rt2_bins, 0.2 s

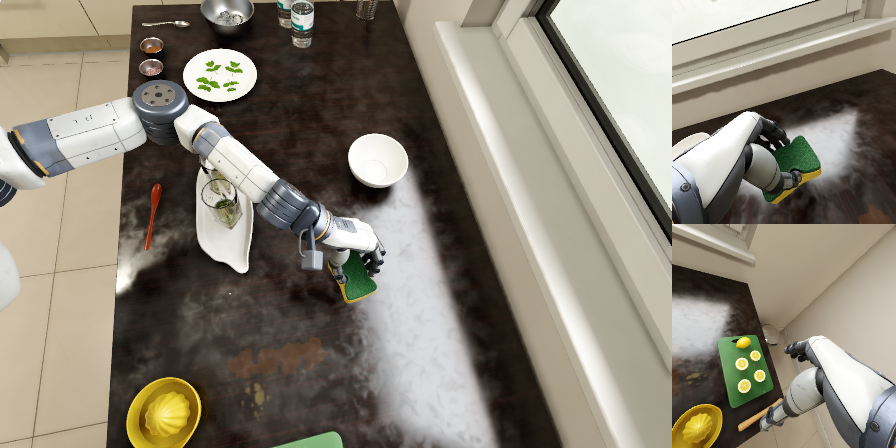R 528 18 373, 0 0 -100, 100 0 0, 96, tips 15 -12 123, 21 106 124, 4 106 125, -13 107 122, -28 104 102. L 567 451 135, 37 -19 -91, -62 -78 -9, 41, tips 17 -14 125, 21 -70 126, 4 -70 125, -12 -66 122, -28 -66 109. Camera 584 231 774, -15 39 -91, 82 56 10

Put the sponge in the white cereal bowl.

0 128 128 128 128 128 128 0 128 128 128 128 128 128 128 128 128 128 128 128 128 128 128 115 163 128 134 123 144 184 128 128 128 128 128 128 128 128 128 128 128 128 128 128 128
